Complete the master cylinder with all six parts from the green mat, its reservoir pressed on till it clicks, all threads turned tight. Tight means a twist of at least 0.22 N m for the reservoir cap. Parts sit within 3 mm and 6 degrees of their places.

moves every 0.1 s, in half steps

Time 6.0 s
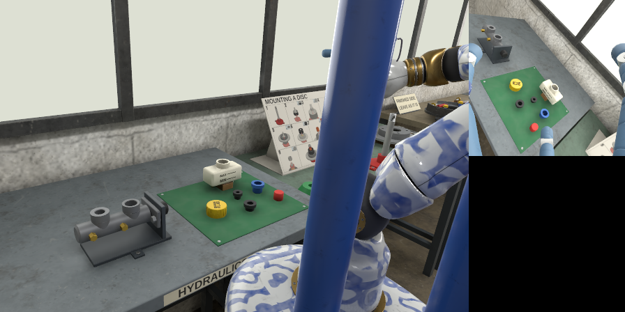C521 R557536450405526517519503598142t500418647i571541647m429541647e607508359

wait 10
Rt500506500i495497500m505497500
Rt500512500i490494500m510494500
Rt500511500i490494500m510494500
Rt500509499i491495499m509495499
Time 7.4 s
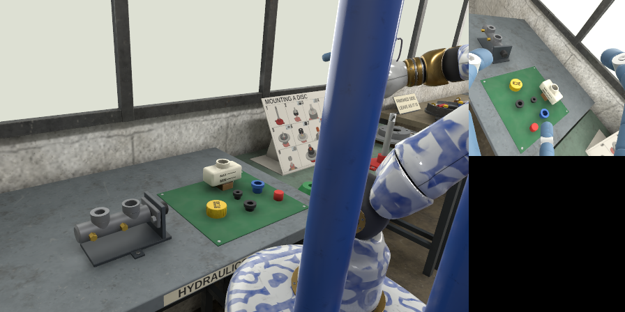C521 R557536450405526517519503598124t500430647i560535647m440535647e607508359

Rt500506500i491495500m509495500
Rt500505500i490495500m510495500
Rt500506500i490494500m510494500
Rt500507500i490494500m510494500
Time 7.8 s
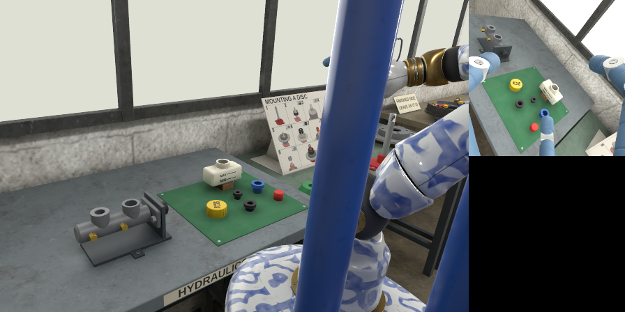C521 R557536450405526517519503598101t500438647i549528647m451528647e607508359

Rt500508500i490494500m510494500
Rt500508500i490494500m510494500
Rt500508500i490494500m510494500
Rt500508500i496498500m504498500
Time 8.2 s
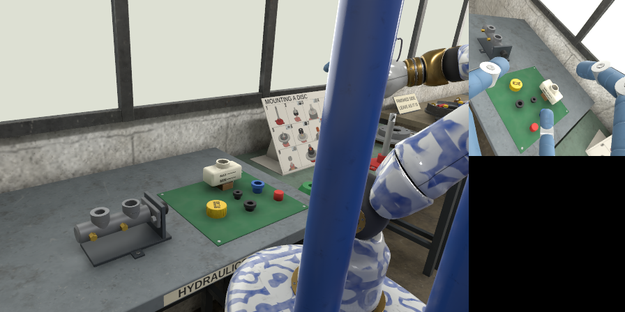C521 R557536450405526517519503598077t500448647i537522647m463522647e607508359

Rt500508500i496497500m504497500
Rt500510500i497498500m503498500
Rt500505499i492495498m508495498
Rt500522495i471484489m529484489
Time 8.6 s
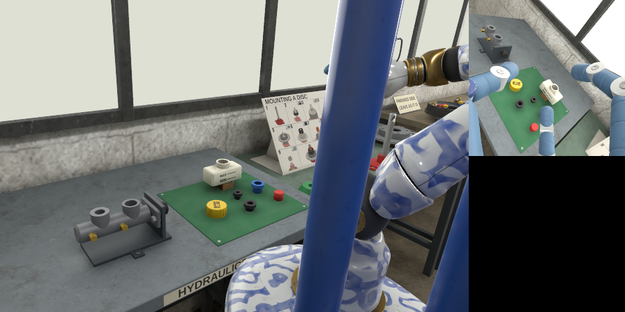C521 R557536450405526517519503598060t500458646i531518646m469518646e607508359

Rt500504500i500501500m500501500
Rt500510498i493496498m507496498
Rt500493502i515508504m485508504
hold
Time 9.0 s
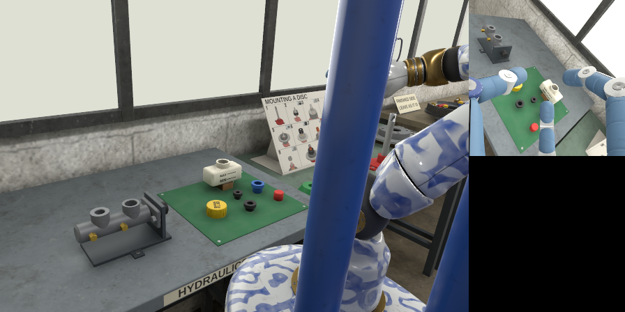C521 R557536450405526517519503598049t500465645i527516645m473516645e607508359

hold
hold
hold
R498500500500500498500
R492500500500500494500
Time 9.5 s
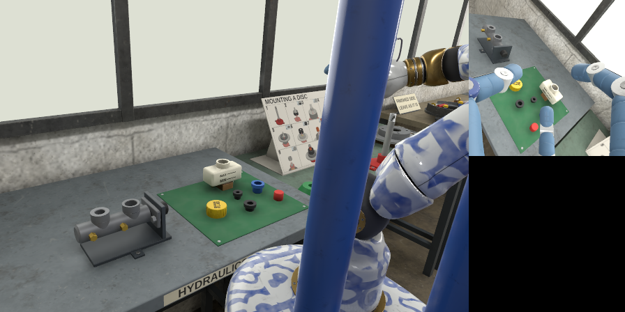C521 R557536450405527517519503598062t500461646i534519646m466519646e607507359

R478502500500502486500e482486494
R464508502502504476500e470478488
R452514504504504464500e456470486
R444522506504506456500e444462488
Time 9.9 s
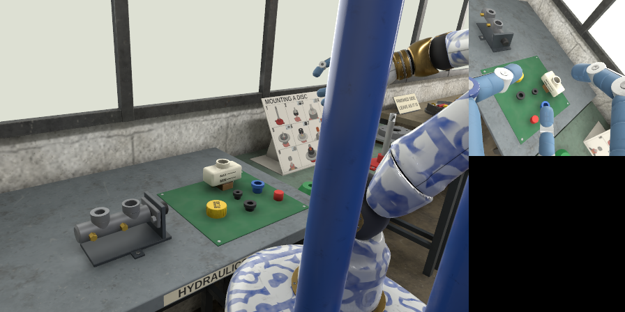C521 R550538450411542519521498598062t500461646i534519646m466519646e601503357

R438534508504506450500e432458490
R436546512506506444500e422456496
R434558516508506440500e414456502
R436570516508504438500e410458508
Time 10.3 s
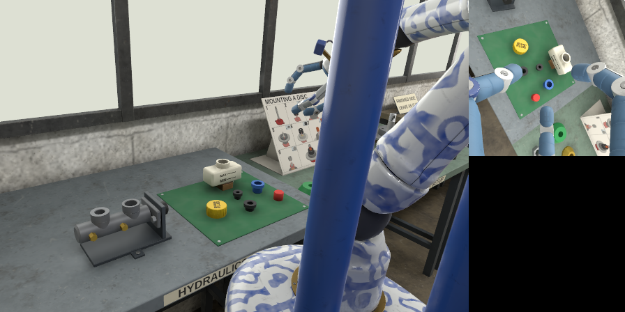C521 R538548453435572525522486597062t500461646i534519646m466519646e585494356

R440580516510500440500e408462518
R446586514510496444500e412470526
R450590510510492450500e420476532
R456588506508488456500e428482538
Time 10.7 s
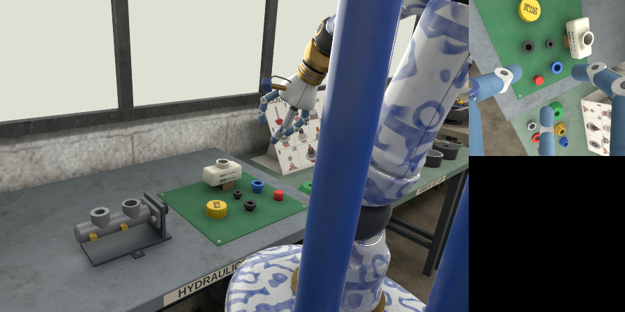C521 R527567456469590530511472595062t500461646i534519646m466519646e567487361

R460584502508484464500e438486540
R462578496506482472500e448490538
R466566490504484480500e460494534
R474552490502486486500e470496528
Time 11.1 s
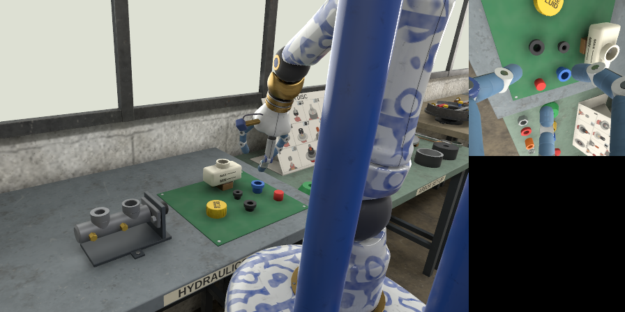C521 R520584455485594531493467594062t500461646i534519646m466519646e555485370

R482538492502490490500
R488524494500494496500
hold
hold
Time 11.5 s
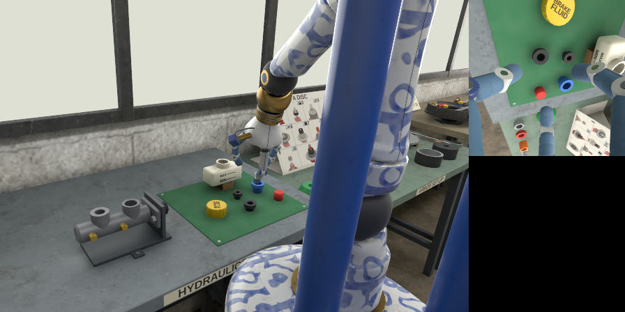C521 R517589454488594531487467594062t500461646i534519646m466519646e552484373

R500500500500500500500
R500500500
R500502500
R504516506
R504538512502500500500
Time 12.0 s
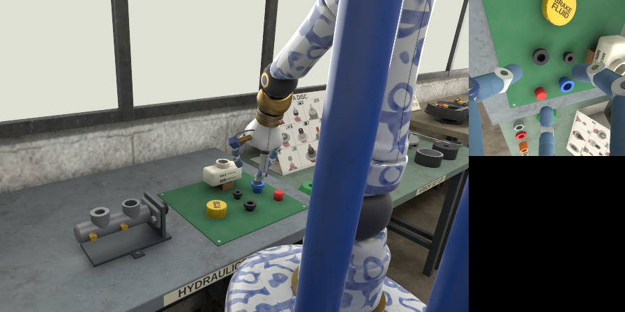C521 R518592455488594531487467594062t500461646i534519646m466519646e552484374

R504564520
R504580526
R504570524
R502550516
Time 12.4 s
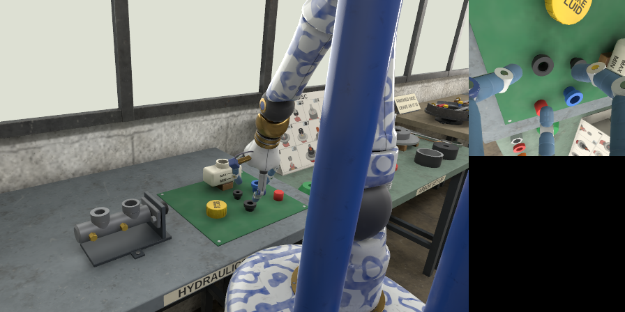C521 R518605459488594532487467593062t500461646i534519646m466519646e546485388

R500524506502500502500
R500508502
hold
hold
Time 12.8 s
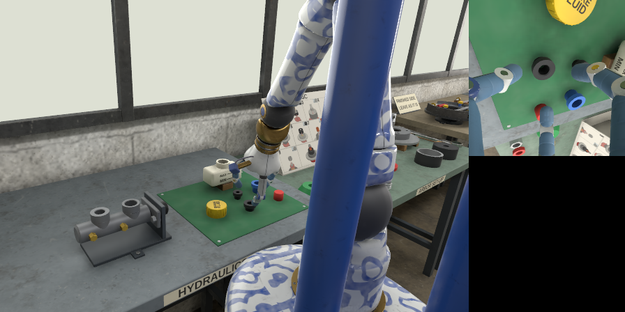C521 R518608460487594532487466593062t500461646i534519646m466519646e545486391

R496512506486500494500t500502500i499500500m501500500
R494526512470500488500t500504500i496498500m504498500
R492538520458500484500t500504500
R494540520456500482500t500504500
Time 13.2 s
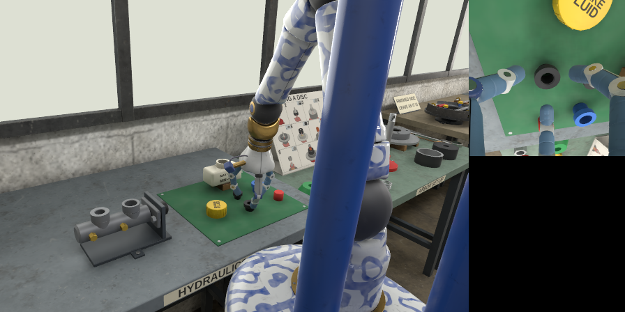C521 R517613461494599515485484598056t500464646i531518646m469518646e540489402

R496536514468500488500t500504500i497498500m503498500
R498530506484500494500t500504500i497498500m503498500
R500516500t500504500i497498500m503498500
Rt500504500i497498500m503498500
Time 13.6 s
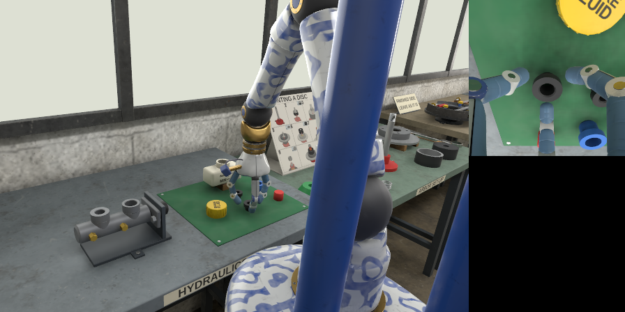C521 R517619463500600500485500599046t500470646i527516646m473516646e536495413

Rt500504500i497498500m503498500
Rt500504501i497498501m503498501
Rt500504501i497498501m503498501
Rt500505500i496498500m504498500
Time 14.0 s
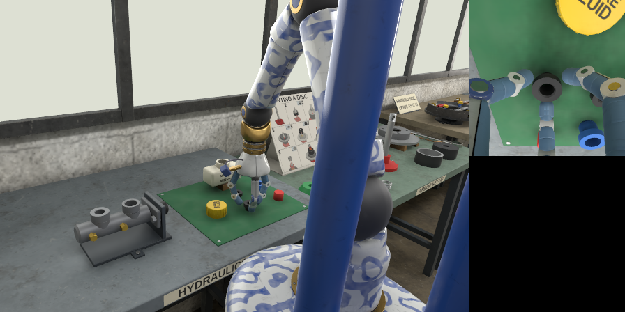C521 R517619463500600500485500599038t500475647i524513647m476514647e536495413

Rt500506500i495498500m505498500
Rt500506500i495498500m505498500
Rt500506500i495498500m505497500
Rt500504498i494496498m506496498
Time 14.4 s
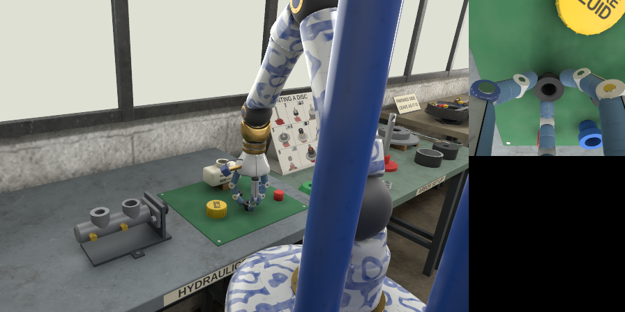C521 R517619463500600500485500599031t500480648i521513648m479513648e536495413

Rt500511494i486491492m515491492
Rt500517491i478486487m523487487
Rt500518490i477487486m523487486
Rt500517491i478488487
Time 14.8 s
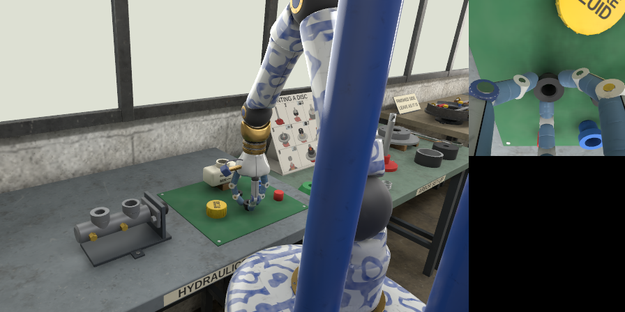C521 R517619463500600500485500599028t500481646i520511646m480511646e536495413

hold
R500496498
R494478496
R482458490502500502500
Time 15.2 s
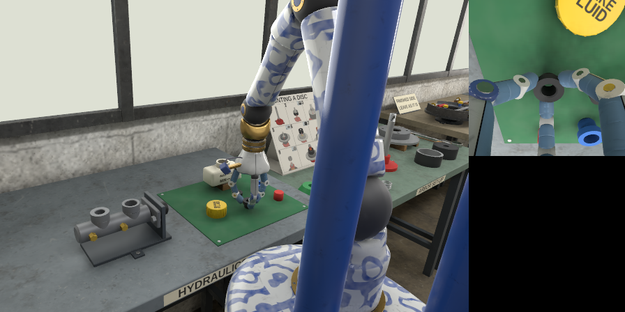C521 R516616462500600500485500599028t500481646i520511646m480511646e536494411

R452444470514500508500
R422442450526500516500
R404442438536500526500
R400446436540500536500
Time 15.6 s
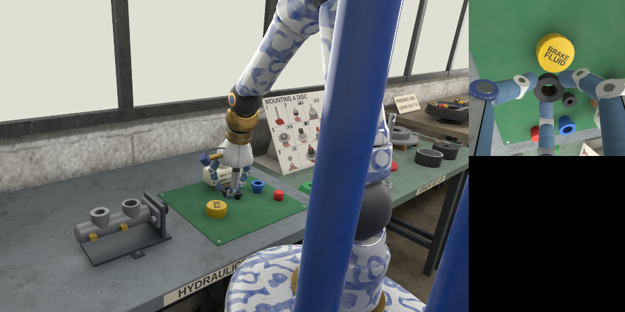C521 R502606454490598517486482597028t500481646i520511646m480511646e539487394

R398450436534498540500
R396454436522496536500
R394458438504496524500
R392460438488496510500
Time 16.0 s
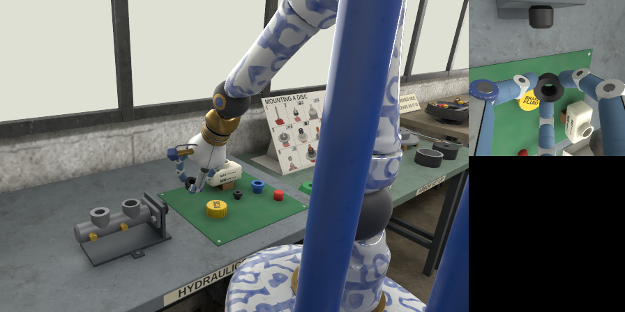C521 R478595440467589531491465593028t500481646i520511646m480511646e545485381

R386462440472498488500
R384468442460498466500
R390478446460500454500m523489487
R400490450466500456500
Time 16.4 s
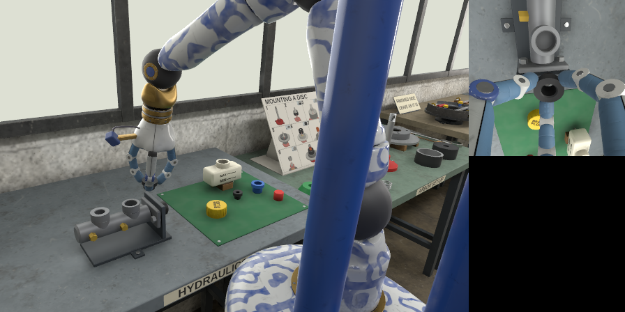C521 R456589427490599507485491599028t500481646i520511646m480512646e531488390

R428506462478500470500
R458518478490500486500
R484514490496500496500
R494506496
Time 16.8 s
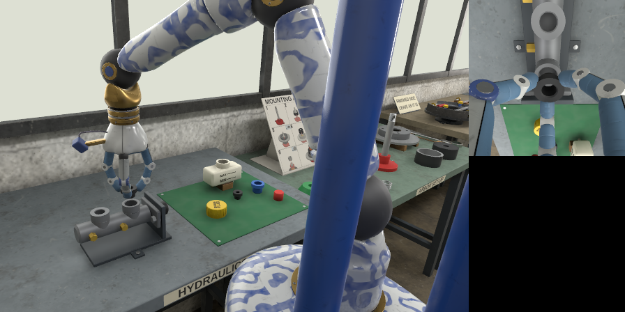C521 R448591422500600500485500599028t500481646i520511646m480512646e518494397

hold
hold
hold
R502504502
R504508502
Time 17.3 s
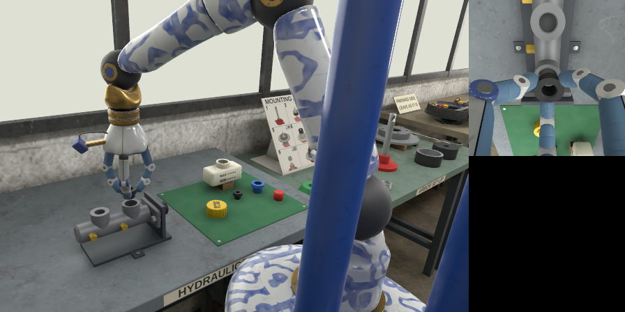C521 R448592422500600500485500599028t500481646i520511646m480512646e518495397

R504510502t500516492i477489487
R502510502
R502510502
R502512502
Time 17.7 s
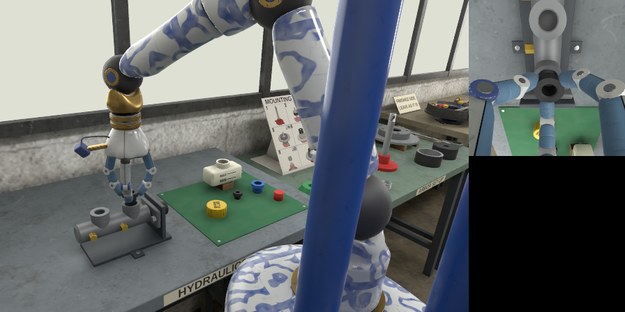C521 R449594423500600500485500599028t500481646i520512646m480512646e517495398

R502512500
R502512500
R502510500
R500510500
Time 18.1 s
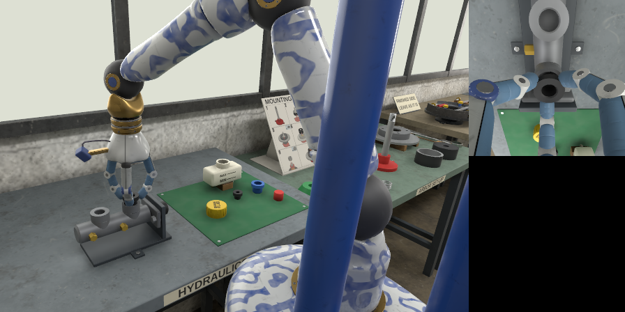C521 R449596423500600500485500599028t500481646i520512646m480512646e517495398

R500514500
R500516502
R502518502
R500520502
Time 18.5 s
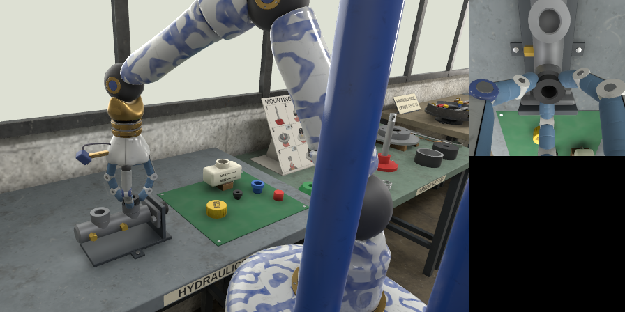C521 R449598423500600500485500599028t500481646i520511645m480511645e516496399

R500520502
R500520502
R500500502t500517492i478488489m522488488
hold
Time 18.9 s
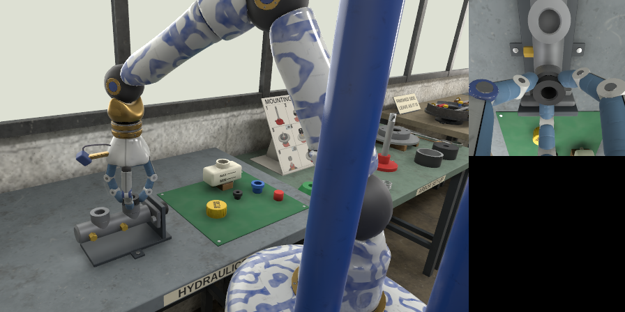C521 R449598423500600500485500599028t500480646i520510645m480511645e516496399

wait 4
Rt500512495i485492493m515492493
Rt500503499i496498499m504498499
Rt500499500i501500500m499500500
Rt500499500i501501500m499501500
R502502500500502500500t500499500i501501500m499501500
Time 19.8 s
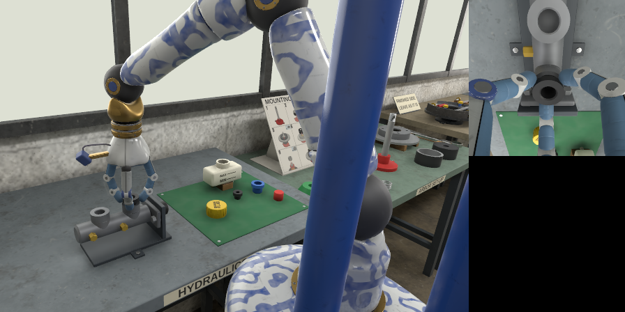C521 R449598423500600500485500599032t500478646i522511646m478512646e516496399

Rt500498500i502501500m498501500
Rt500497500i502502500m498501500
hold
R500496500t500497500
R502478502t500491500i506504500m495503500
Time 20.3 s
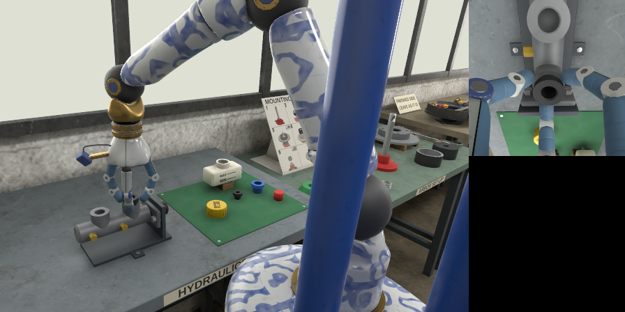C521 R449598423500600500486500599037t500475646i524513646m476513646e516496399

R510460508502498502500t500490500i507504500m494504500
R544462532510494514500i505504501m494504501
R582480556518490526500
R606494572532488538500
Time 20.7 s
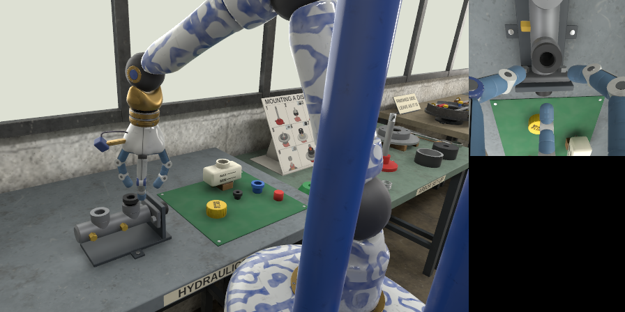C521 R457592429490599506482492598054t500465647i530517647m470517647e527490394

R606506574542486540500m499501500
R606512574544484528500
R606516576540484512500
R602520578530486496500
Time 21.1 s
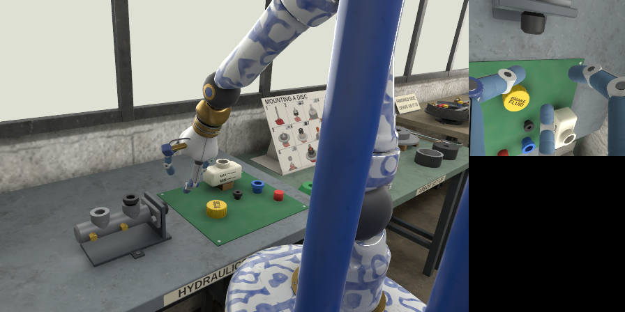C521 R479594446467589531476461589055t500465647i531518647m469518647e543485383

R600524580522488484500
R598528582514488476500
R594530582508488474500
R588536580504490476500
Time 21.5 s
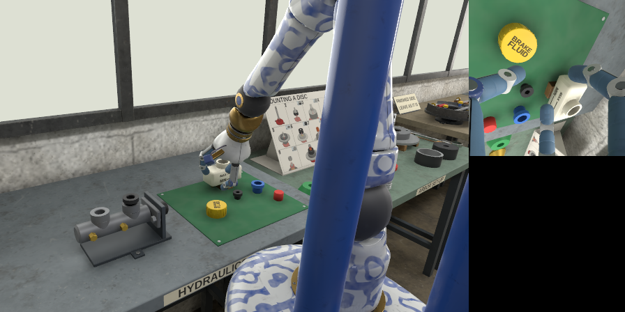C521 R498599462476589538463455581055t500465647i531518647m469518647e544486389

R576542572500494478500
R548540554498496484500
R524534536496498490500
R510520518
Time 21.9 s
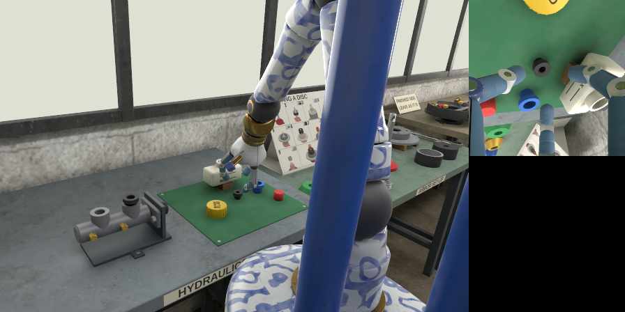C521 R510607474484592537455460580055t500465647i530518647m469518647e541489401

hold
hold
R498500500
R498502502498500498500t500503500i497498500m503498500
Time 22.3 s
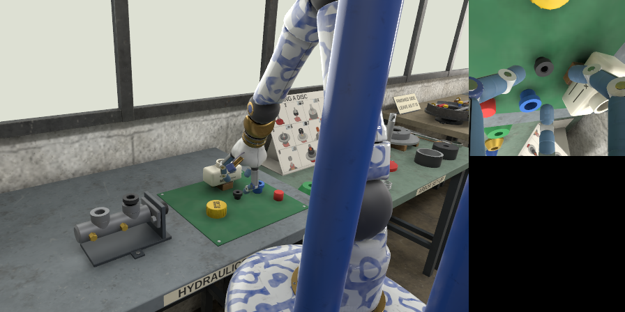C521 R510608475485592536455461580055t500465647i530518647m469518647e541490403

R496512506484500494500t500505500i495497500m505497500
R494524512468500488500
R490534520454500482500t500505500i495497500m505497500
R490536520450500480500t500505500i495497500m505497500
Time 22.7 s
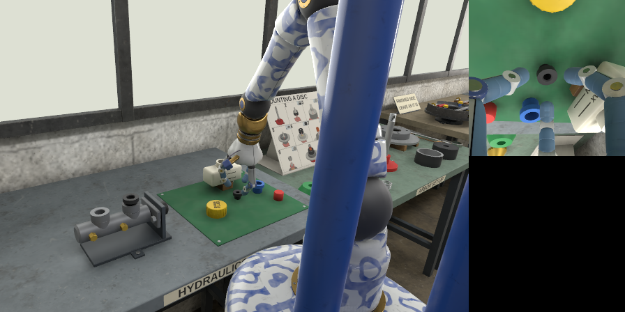C521 R509613476493598517452481586044t500470646i526515647m474515647e537494413

R494534514464500484500t500505500i495497500m505497500
R498530506482500492500t500505500i495497500m505497500
R500518500t500505500i495497500m505497500
R500506500t500505500i495497500m505497500
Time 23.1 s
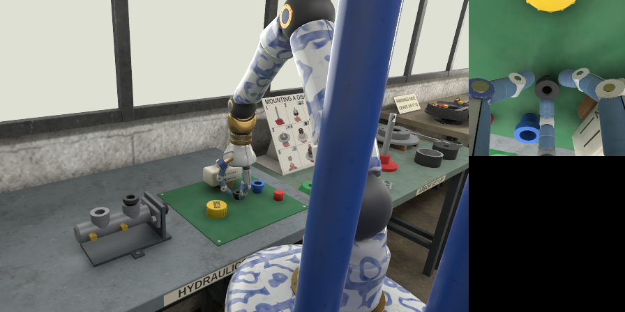C521 R508619478500600500452500588032t500476646i520512647m479512647e533501423

Rt500505500i495497500m505497500
Rt500505500i495497500m505497500
Rt500503498i495497497m505497497
Rt500510495i486492492m514492492
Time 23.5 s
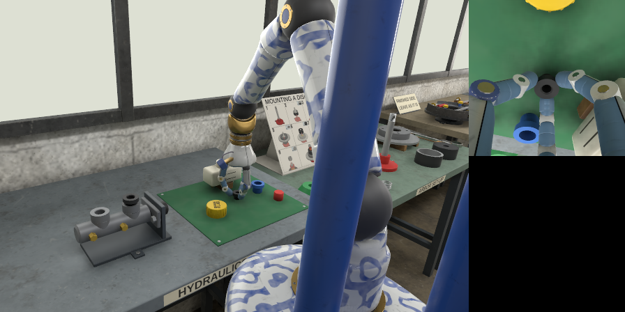C521 R508619478500600500452500588024t500480647i517510647m483510647e533501423

Rt500516491i478488486m521488486
Rt500518491i477487486m523487486
R500496500
R496478496m521487487
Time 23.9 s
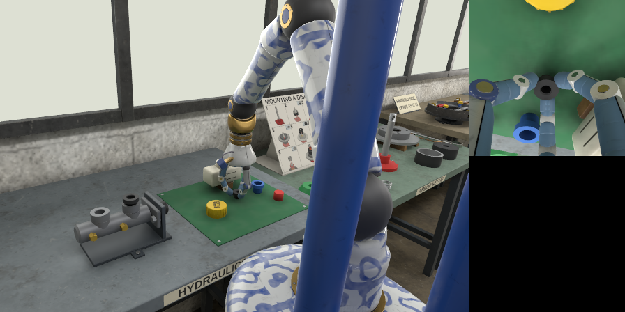C521 R508618478500600500452500588022t500481646i516508646m484510646e533501423

R490456490504502502500i478489487
R466440468514504508500m521486487
R442434444526508516500
R424436428538510528500
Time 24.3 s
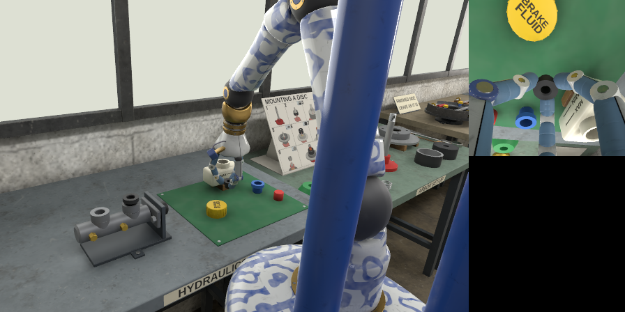C521 R499606470492599514456484588021t500480646i515509646m484510646e535494410

R420444422544510536500
R418452420534510538500
R414454418520508538500
R412458422504508530500
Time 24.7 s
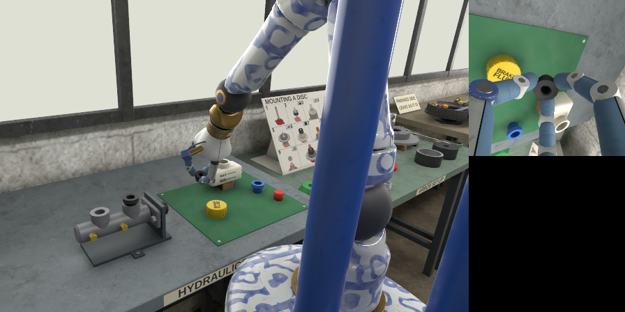C521 R484597456472589535469457585021t500480646i515509646m484510646e541486388

R410462422492508522500
R408466422484508518500
R408468420480508516500
R408470420478508510500i480489487m521485486
